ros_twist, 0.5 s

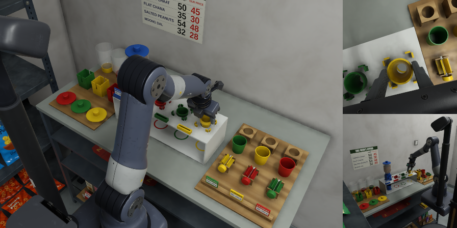R 543 -4 171, 35 -1 -94, 0 -100 1, 49. Base. Camera -276 -411 1053, 59 41 -69, 58 -82 1

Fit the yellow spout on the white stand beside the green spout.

twist: {linear: {x: -0.001, y: -0.001, z: -0.037}, angular: {x: 0.00, y: 0.00, z: 0.00}}
gripper: {position: 0.044}
cmd_vel: {linear: {x: 0.000, y: 0.000}, angular: {z: 0.000}}
